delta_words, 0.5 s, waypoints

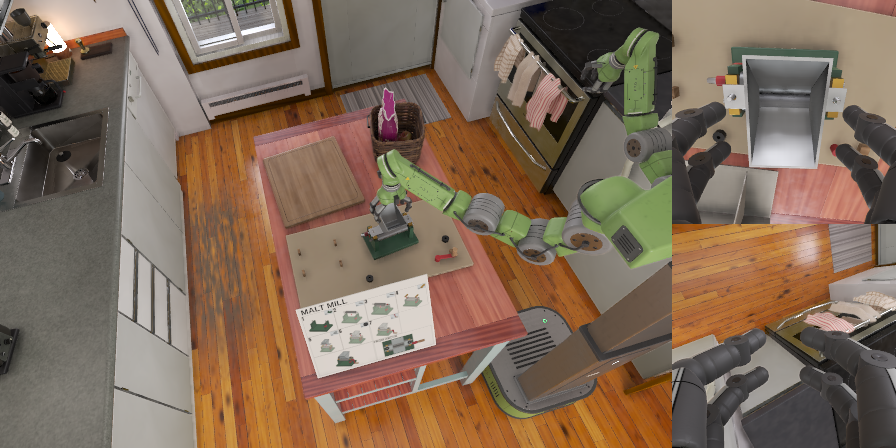R 824 1068 1229, -8 90 43, 0 -43 90, 27, tips 18 -21 146, 18 21 147, -18 21 146, -18 -22 147. L 75 1217 816, 0 100 0, 93 0 37, 93, tips 18 55 147, 18 -55 146, -18 -54 146, -18 54 146. Base. Camera 1439, -8 84 53, 100 10 0

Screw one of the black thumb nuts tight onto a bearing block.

R right 1 tipaway 0 L right 98 away 2 cw 4 close 34t500486500i500521500m500521500r500479500 B500500500
